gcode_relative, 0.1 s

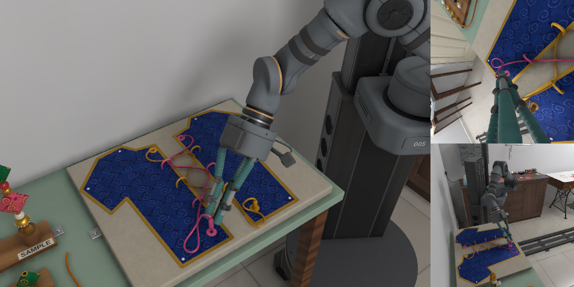R 273 -464 40, 52 -42 -75, -83 -44 -33, 12. Base. Camera 801 -478 715, -74 2 -67, 5 100 -2

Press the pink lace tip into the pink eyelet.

G91 G1 X1.0 Y0.6 Z-2.3 A0.0 B0.0 C0.0 S6.9
